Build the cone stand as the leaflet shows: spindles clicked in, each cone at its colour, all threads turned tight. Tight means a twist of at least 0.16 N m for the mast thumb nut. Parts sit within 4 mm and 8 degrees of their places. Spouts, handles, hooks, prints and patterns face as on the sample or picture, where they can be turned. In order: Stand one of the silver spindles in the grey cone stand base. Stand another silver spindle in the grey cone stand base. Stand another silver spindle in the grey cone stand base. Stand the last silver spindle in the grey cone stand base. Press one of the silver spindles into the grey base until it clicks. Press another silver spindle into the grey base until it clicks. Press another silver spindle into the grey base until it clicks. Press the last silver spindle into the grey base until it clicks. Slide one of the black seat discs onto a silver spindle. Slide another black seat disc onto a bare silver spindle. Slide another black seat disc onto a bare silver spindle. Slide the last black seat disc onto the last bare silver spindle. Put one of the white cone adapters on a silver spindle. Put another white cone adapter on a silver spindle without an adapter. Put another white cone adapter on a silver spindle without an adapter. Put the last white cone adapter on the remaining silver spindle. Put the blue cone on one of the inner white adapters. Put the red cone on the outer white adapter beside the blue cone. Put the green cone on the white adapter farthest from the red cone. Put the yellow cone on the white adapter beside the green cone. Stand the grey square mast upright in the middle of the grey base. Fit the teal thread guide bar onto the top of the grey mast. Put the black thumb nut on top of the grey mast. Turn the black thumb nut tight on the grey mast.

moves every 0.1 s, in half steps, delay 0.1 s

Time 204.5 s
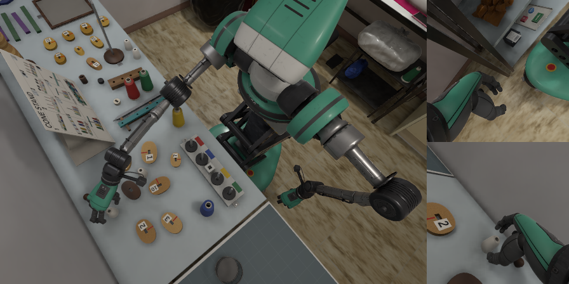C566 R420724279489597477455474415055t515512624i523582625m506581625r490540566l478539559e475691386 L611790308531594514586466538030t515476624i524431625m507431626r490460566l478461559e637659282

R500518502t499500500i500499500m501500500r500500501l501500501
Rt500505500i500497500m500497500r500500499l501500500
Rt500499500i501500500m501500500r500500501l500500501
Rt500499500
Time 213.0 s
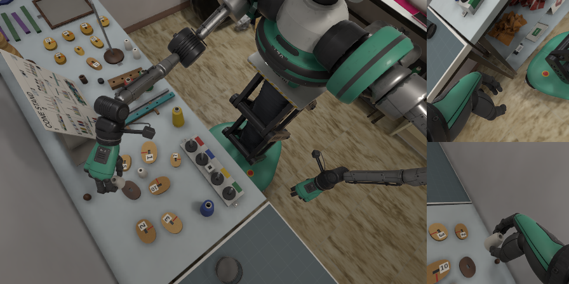C566 R439671294496599484472484405026t515525624i523566625m506565625r490543556l478542550e486646397 L611746308531594514586466538030t515476624i524431625m507431626r490460566l478461559e649616292

R575516503500496500500e504540534
R591518504498494500500e495536542
R604522505498494498500e498534544
R608524506498494498500e501530539
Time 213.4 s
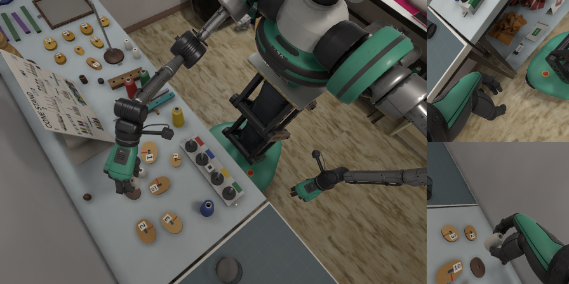C566 R455675294496599483475483405026t515525624i523566625m506565625r490543556l478542550e486653404 L611746308531594514586466538030t515476624i524431625m507431626r490460566l478461559e649616292

R612524505500494498500e503526532
R612526505500494498500e511528522
R610524506499494496500
R610524506498492498500
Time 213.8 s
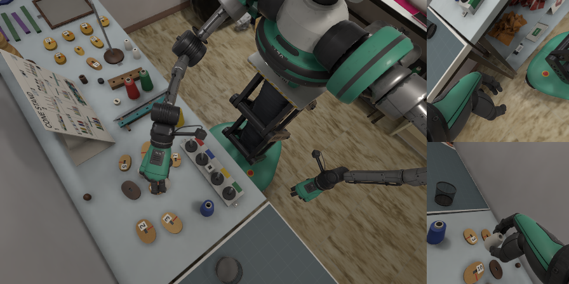C566 R477680296497598482478482404026t515525624i523566625m506565625r490543556l478542550e489660409 L611746308531594514586466538030t515476624i524431625m507431626r490460566l478461559e649616292

R610524504498492498500
R610524504498494498500
R610524504498494498500
R610524506500494498500
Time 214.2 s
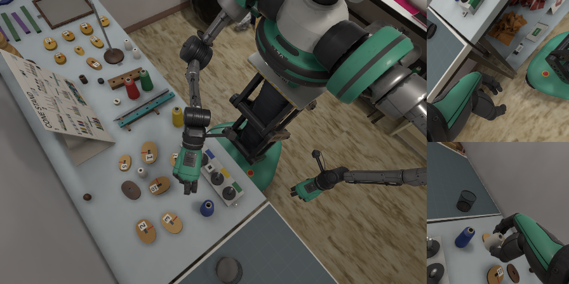C566 R499685297499598480483480403026t515525624i523566625m506565625r490543556l478542550e496666411 L611746308531594514586466538030t515476624i524431625m507431626r490460566l478461559e649616292

R606526504500494498500
R599528504500494498500
R585530503498494498500
R566530503
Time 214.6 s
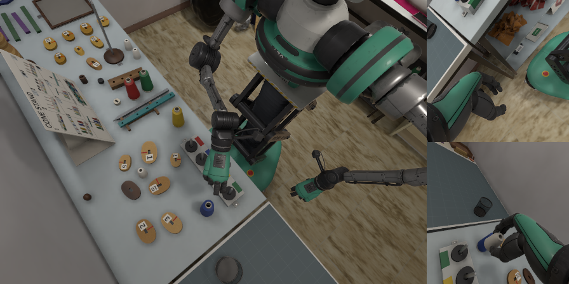C566 R520691297501598480487480403026t515525624i523566625m506565625r490543556l478542550e504671411 L611746308531594514586466538030t515476624i524431625m507431626r490460566l478461559e649616292

R542528503498496500500m500496499
R523522501
R508514500
hold
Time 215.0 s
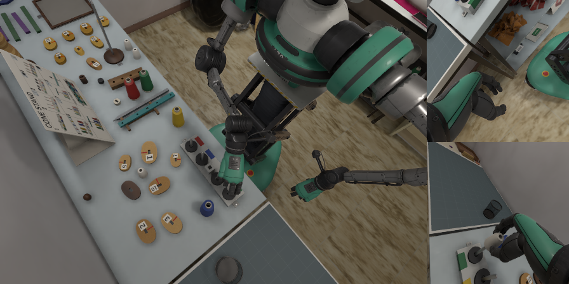C566 R528696298501598478489479403026t515525624i523566625m506566625r490543556l478542550e507673411 L611746308531594514586466538030t515476624i524431625m507431626r490460566l478461559e649616292

R498502500
hold
hold
R500500500
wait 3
R500508502500500502500
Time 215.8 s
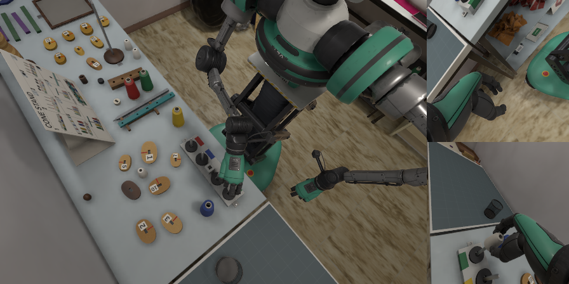C566 R528697298501598479489479403026t515525624i523566625m506566625r490543556l478542550e507673411 L611746308531594514586466538030t515476624i524431625m507431626r490460566l478461559e649616292

R500518502501500504500
R500532502
R500544500
R500558500
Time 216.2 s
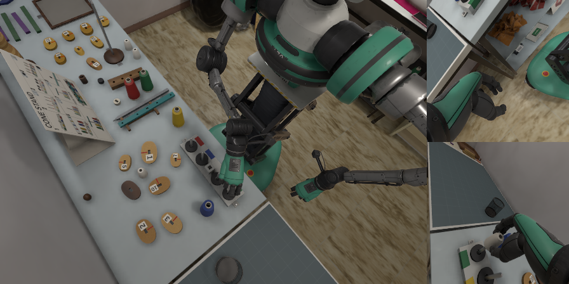C566 R528703298500598479489479403026t515525624i523566625m506566625r490543556l478542550e508674412 L611746308531594514586466538030t515476624i524431625m507431626r490460566l478461559e649616292

R498566500
R500562502
R500550500
R500534500e502502502
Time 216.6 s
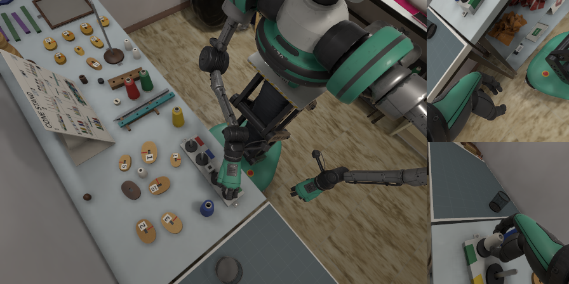C566 R528715298500598479489479403026t515525624i523566625m506566625r490543556l478542550e510676414 L611746308531594514586466538030t515476624i524431625m507431626r490460566l478461559e649616292

R500522500e500500502
R500510500e498500502
R500504500
hold
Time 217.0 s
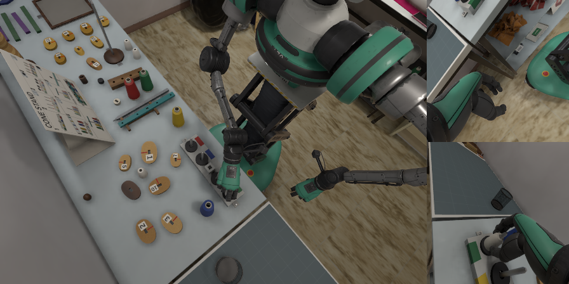C566 R528718298500598479489479403026t515525624i523566625m506566625r490543556l478542550e510676414 L611746308531594514586466538030t515476624i524431625m507431626r490460566l478461559e649616292

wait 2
R500498500t500506499i500496499m500498499
R500496500t500499500i500499500m500499500
Ri500501500m500501500
R500492500t500499500i500502500m500502500
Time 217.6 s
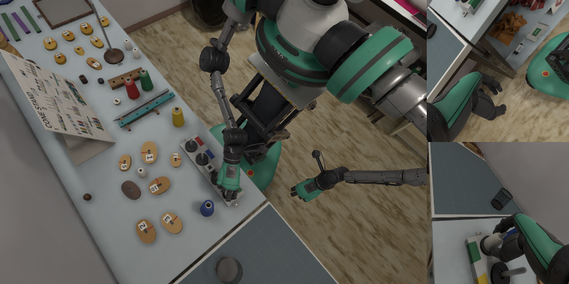C566 R528718298500598479489479403028t515523624i524567625m506566625r490543556l478542550e510676414 L611746308531594514586466538030t515476624i524431625m507431626r490460566l478461559e649616292

R500474502t500499500i500503500m500503500
R498450502t500498500i500503500m500503500
R490426502500502500500t500492500i500509500m500509500r500498504l500498503
R474418504502506500500t500491500i500510500m500511500l500499503
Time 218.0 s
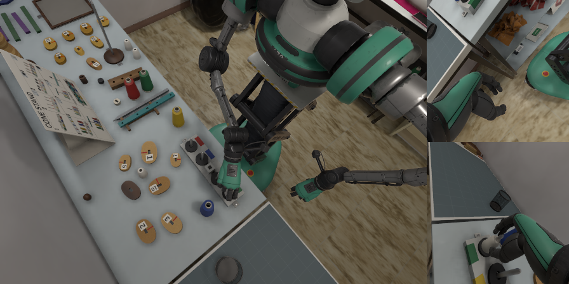C566 R528711298500598479489479403033t515522624i524570626m506569625r490543556l478542551e509675414 L611746308531594514586466538030t515476624i524431625m507431626r490460566l478461559e649616292

R443434511504508499500r500498507l501498506
R414462518504510499500i500504500l501499503
R396486522503510497500r500500503
R392500523503510497500r500500502l500500502e457482528
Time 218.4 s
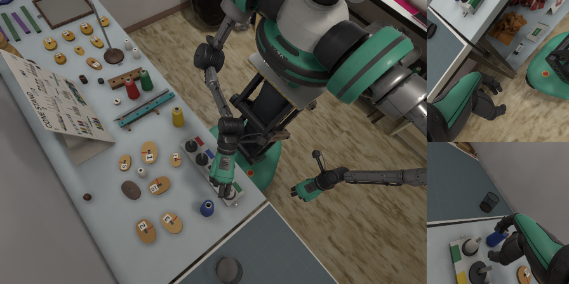C566 R515700301499598481483481403051t515514624i524579626m506580625r490541563l479540556e502673416 L611746308531594514586466538030t515476624i524431625m507431626r490460566l478461559e649616292

R390512523503510497500r500500502e459482528
R392518523503512497500r500500502e465484526
R393522525503512497500r500500502l500500502
R395522524506512499500
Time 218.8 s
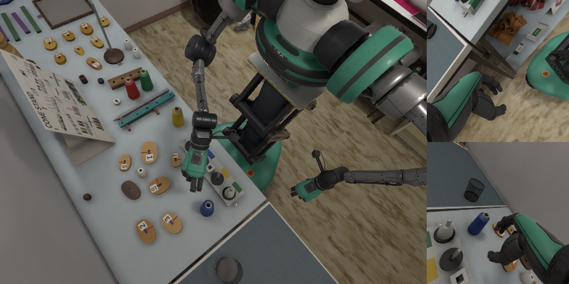C566 R494703305500599483475484404051t515513624i524580626m506580625r490541565l478540558e494669421 L611746308531594514586466538030t515476624i524431625m507431626r490460566l478461559e649616292

R395524524508512498500
R394522522510514498500l501499501
R392518523512516499500
R394514522512516499500
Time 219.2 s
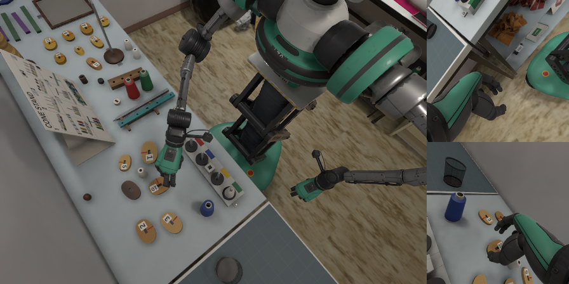C566 R472707310500599489467490406051t515513624i524580626m506580625r490541566l479539560e489665422 L611746308531594514586466538030t515476624i524431625m507431626r490460566l478461559e649616292

R396512522512514499500
R402510520510514500500
R416512519508512500500
R434516515506510499500
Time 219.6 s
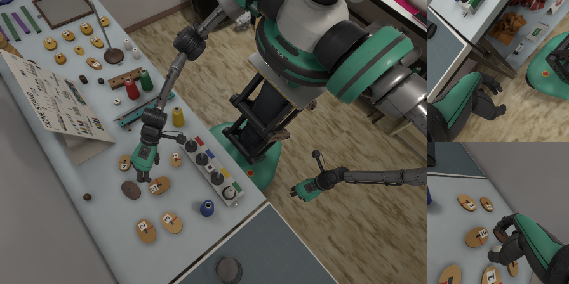C566 R451710314500600497457497410051t515513624i524580626m506580625r490541566l479539560e486661418 L611746308531594514586466538030t515476624i524431625m507431626r490460566l478461559e649616292

R457518510504506499500
R477518505504504501500
R490512502502502502500
R496506501
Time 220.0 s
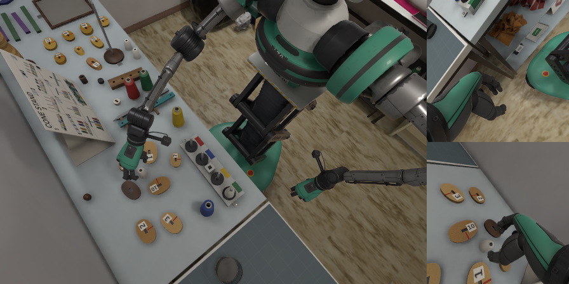C566 R443713316501600500454501411051t515513624i524580626m506580625r490541566l479539560e485659416 L611746308531594514586466538030t515476624i524431625m507431626r490460566l478461559e649616292

R500502500
hold
hold
hold
